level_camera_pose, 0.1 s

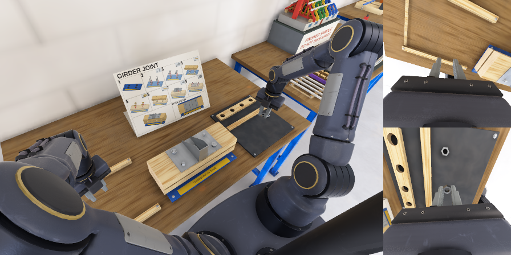R 363 681 678, 0 100 1, 74 1 -68, 18. L -257 589 245, 0 100 0, 62 0 78, 29. Base. Camera 760, 3 76 65, 100 -3 0
R591670420500600501574501432018 L436647311500600500562500578029 B500500500

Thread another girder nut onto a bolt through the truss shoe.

R586655416500600500591500458000
